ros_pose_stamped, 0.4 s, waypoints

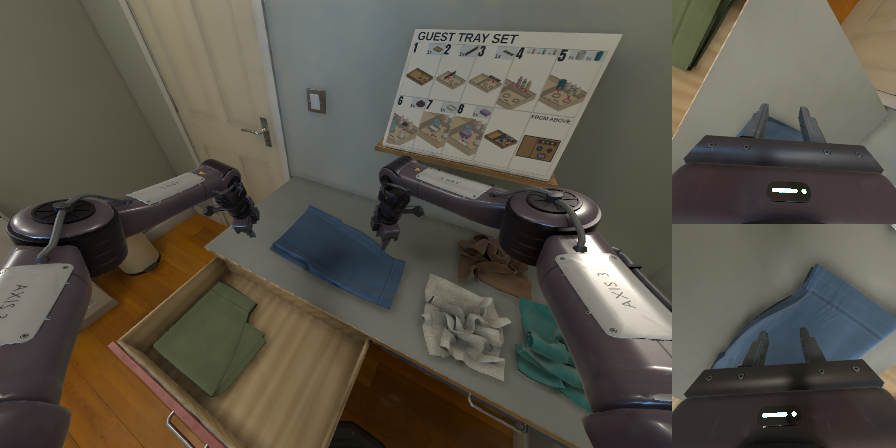R 655 -150 897, 14 2 -99, -98 -14 -15, 45. L 713 298 898, 33 4 -94, 94 9 33, 44. Base. Head 0 43. Camera 141 0 1456, 73 0 -69, 0 -100 0
right_pose: {position: {x: 0.6552, y: -0.1501, z: 0.8970}, orientation: {x: -0.753, y: 0.654, z: -0.048, w: 0.055}}
right_gripper: {position: 0.0449}
left_pose: {position: {x: 0.7126, y: 0.2978, z: 0.8977}, orientation: {x: 0.661, y: 0.731, z: 0.127, w: 0.113}}
left_gripper: {position: 0.0435}
base: {forward: 0.0000, left: 0.0000, turn_left: 0.000}
head: {pan: 0.001, tilt: 0.750}

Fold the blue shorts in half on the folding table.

right_pose: {position: {x: 0.6504, y: -0.1596, z: 0.8916}, orientation: {x: -0.798, y: 0.600, z: -0.032, w: 0.052}}
left_pose: {position: {x: 0.6847, y: 0.2477, z: 0.8961}, orientation: {x: 0.605, y: 0.781, z: 0.108, w: 0.111}}
left_gripper: {position: 0.0465}
